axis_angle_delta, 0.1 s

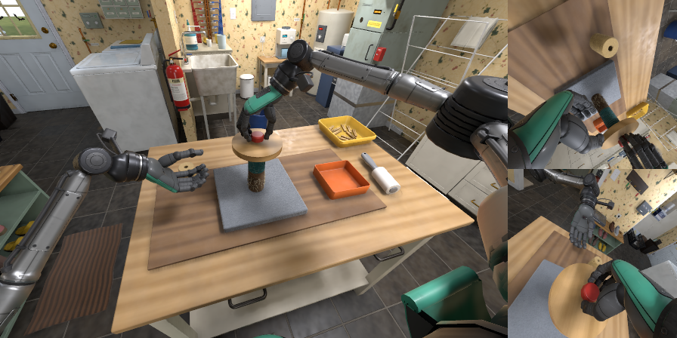R 546 -196 253, -1 -1 -100, 24 97 -2, 36, tips 16 22 125, 22 72 126, 4 74 125, -12 68 122, -28 70 110. L 520 -24 222, 20 -98 3, -12 0 99, 42, tips 15 -18 124, 21 -75 125, 4 -76 126, -12 -76 122, -27 -78 109. Base. Head -19 40. Camera 96 -27 555, 70 -25 -67, -32 -95 1

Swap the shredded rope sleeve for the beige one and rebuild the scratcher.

right position: -0.1 0.2 0.1; rotation: -0.01 -0.02 -1.00 26.0; gripper: 4.6; thumb: -0.1 -0.7 0.0; index: 0.0 0.4 0.0; middle: 0.0 0.4 0.0; ring: 0.0 1.1 0.0; little: 0.0 1.0 0.0
left position: -0.1 0.0 0.0; gripper: 4.2; thumb: 0.0 0.0 0.0; index: 0.0 0.1 0.0; middle: 0.0 0.0 0.0; ring: 0.0 0.0 0.0; little: 0.0 -0.1 0.0
base: 0.0 0.0 0.0
head: 0.1 0.0
